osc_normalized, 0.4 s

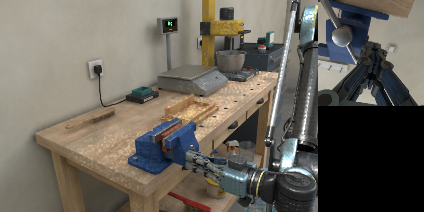R -43 553 71, 71 71 0, -71 71 0, 0. Camera -641 702 459, 93 -10 -34, -13 -99 -5

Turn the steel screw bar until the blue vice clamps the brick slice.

[0.177, -0.171, 0.181, 0.000, 0.000, 0.000, 0.98]
